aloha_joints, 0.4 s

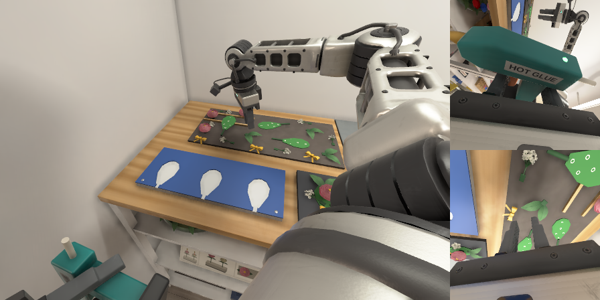R joints 118 72 -125 87 -89 91 -44, 412 -495 955, -11 -17 -98, 83 -56 0, 24. L joints -3 21 -19 136 84 -69 -138, 265 -16 979, 0 -98 -17, 0 -17 98, 53. Torso joints 399. Base. Head -46 40. Camera 100 -61 1282, 54 -55 -64, -71 -70 0
[-0.056, 0.363, -0.326, 2.372, 1.462, -1.202, -2.402, 0.48, 2.060, 1.248, -2.181, 1.515, -1.559, 1.589, -0.760, 0.22, 0.399, 0.000, 0.000, 0.000, -0.796, 0.700]

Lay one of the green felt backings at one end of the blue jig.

[-0.055, 0.363, -0.326, 2.372, 1.463, -1.202, -2.402, 0.46, 1.934, 1.167, -2.210, 1.085, -1.668, 1.579, -1.039, 0.22, 0.399, 0.000, 0.000, 0.000, -0.795, 0.699]
